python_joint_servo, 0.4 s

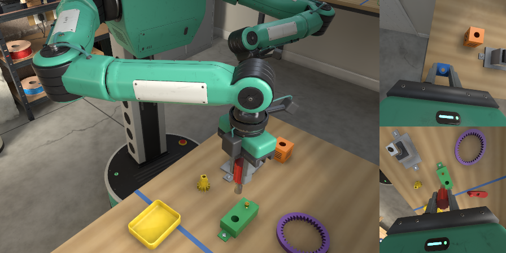R joints 88 30 -82 70 -94 95 -47, 728 -209 158, 0 1 -100, 100 -5 0, 25. L joints 73 36 -88 128 -136 99 99, 506 117 77, 50 9 -86, 18 -98 0, 29. Torso joints 606. Base. Camera 1026 -559 630, -63 47 -62, 59 81 0
right.servo_j([1.532, 0.518, -1.435, 1.218, -1.640, 1.661, -0.827])
right.gripper.move(0.025)
left.servo_j([1.273, 0.625, -1.529, 2.240, -2.367, 1.720, 1.731])
left.gripper.move(0.029)
torso.move(0.606)
base.move(0.000, 0.000, 0.000)

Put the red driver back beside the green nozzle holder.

right.servo_j([1.461, 0.512, -1.455, 1.153, -1.692, 1.578, -0.597])
right.gripper.move(0.000)
left.servo_j([1.273, 0.625, -1.529, 2.241, -2.367, 1.721, 1.732])
left.gripper.move(0.019)
